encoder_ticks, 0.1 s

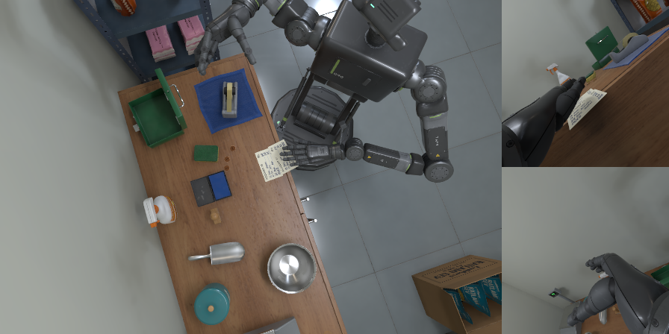R joints 27 113 34 123 83 -63 142, 362 -306 1465, 82 57 -8, 56 -82 -6, 96, tips 15 -12 123, 21 106 124, 4 106 125, -13 107 122, -28 104 102. L joints 40 44 -80 126 -1 -26 49, 336 -35 858, 28 -49 -83, -42 71 -56, 28, tips 55 -104 75, 27 -144 97, 4 -150 106, -18 -145 97, -40 -123 85. Torso joints 295. Camera 634 -110 2155, -12 -6 -99, -45 89 0
2359,3331,2434,3443,2996,1332,3666,96,15,-12,123,21,106,124,4,106,125,-13,107,122,-28,104,102,2508,2548,1138,3478,2038,1755,2609,28,55,-104,75,27,-144,97,4,-150,106,-18,-145,97,-40,-123,85,295

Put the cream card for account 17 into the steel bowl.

2359,3331,2434,3443,2996,1332,3666,96,15,-12,123,21,106,124,4,106,125,-13,107,122,-28,104,102,2484,2548,1157,3473,2011,1776,2615,28,55,-104,75,27,-143,97,4,-153,103,-18,-145,97,-40,-125,83,295
